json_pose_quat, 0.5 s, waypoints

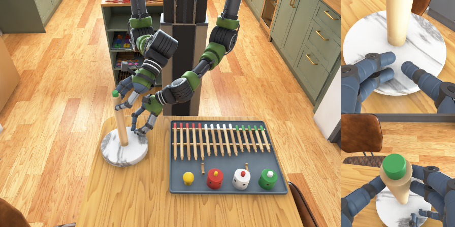R 592 -223 1189, 18 -72 -67, -97 -24 -1, 27, tips 0 -23 145, 12 21 147, -12 21 146. L 538 -186 1000, 63 -54 -56, -66 -75 -1, 8, tips 0 13 145, 12 -12 147, -12 -12 147. Base. Camera 1237 -33 1762, -72 -2 -69, -3 100 0
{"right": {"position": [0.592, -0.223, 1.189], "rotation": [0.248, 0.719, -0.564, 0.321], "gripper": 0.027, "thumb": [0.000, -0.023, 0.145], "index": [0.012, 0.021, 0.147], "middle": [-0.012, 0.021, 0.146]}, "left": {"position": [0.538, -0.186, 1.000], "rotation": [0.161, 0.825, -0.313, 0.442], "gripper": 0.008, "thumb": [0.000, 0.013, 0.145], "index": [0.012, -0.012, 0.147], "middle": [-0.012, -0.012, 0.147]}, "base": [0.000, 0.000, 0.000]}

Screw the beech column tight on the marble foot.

{"right": {"position": [0.592, -0.225, 1.188], "rotation": [0.158, 0.843, -0.355, 0.373], "gripper": 0.035, "thumb": [0.000, -0.027, 0.145], "index": [0.012, 0.026, 0.147], "middle": [-0.012, 0.025, 0.146]}, "left": {"position": [0.538, -0.185, 0.984], "rotation": [0.162, 0.831, -0.313, 0.431], "gripper": 0.017, "thumb": [0.000, 0.014, 0.146], "middle": [-0.012, -0.029, 0.152]}, "base": [0.000, 0.000, 0.001]}
